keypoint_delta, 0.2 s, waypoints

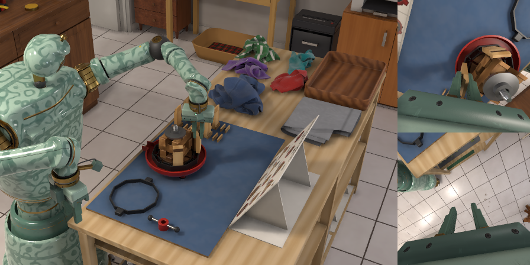R -327 1003 1052, 1 100 1, 71 0 -70, 34. L 11 1137 1620, 1 100 2, -99 1 16, 13. Base. Camera 1297, 1 57 82, 100 -1 0

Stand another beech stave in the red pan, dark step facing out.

R500500500 L491507501511499499487499503 B500500500
